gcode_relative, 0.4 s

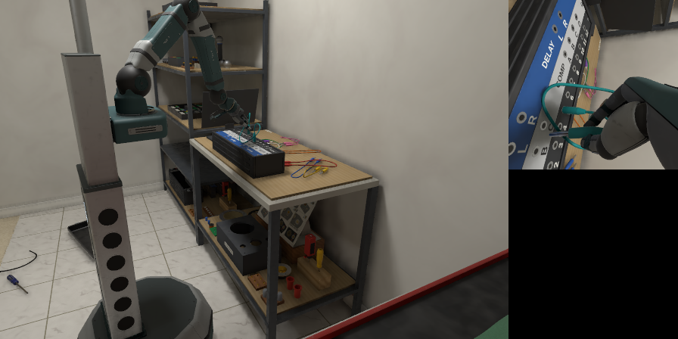R 581 112 968, 51 -36 -78, 60 80 3, 0, tips 10 36 124, 16 55 125, 6 45 63. Base. Camera -190 -1230 1339, 48 80 -35, 86 -51 0

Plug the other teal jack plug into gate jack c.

G91 G1 X0.1 Y0.2 Z-1.3 A0.6 B-0.7 C-0.3 S0.4
